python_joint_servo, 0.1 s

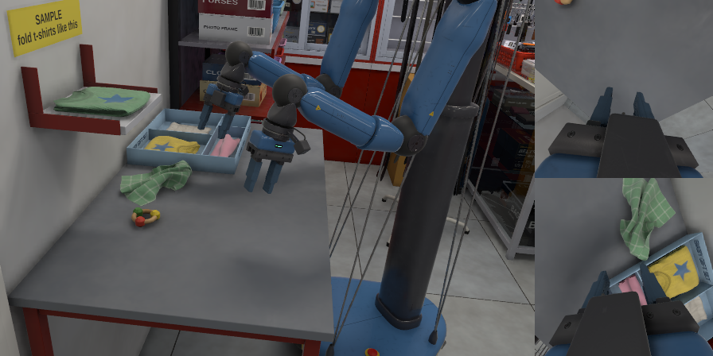R joints -4 9 108 2 -97 -43, 549 -178 971, 34 5 -94, 69 -69 22, 56. L joints -8 10 106 -3 -102 -78, 536 169 960, 26 2 -97, -96 -9 -26, 40. Torso joints 755. Base. Camera 904 1056 1443, -36 -83 -43, -93 37 7
right.servo_j([-0.062, 0.160, 1.890, 0.030, -1.698, -0.747])
right.gripper.move(0.056)
left.servo_j([-0.135, 0.177, 1.855, -0.059, -1.773, -1.360])
left.gripper.move(0.040)
torso.move(0.755)
base.move(0.000, 0.000, 0.000)

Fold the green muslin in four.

right.servo_j([-0.056, 0.160, 1.888, 0.035, -1.696, -0.751])
left.servo_j([-0.141, 0.179, 1.852, -0.063, -1.773, -1.356])
base.move(0.000, 0.007, 0.046)
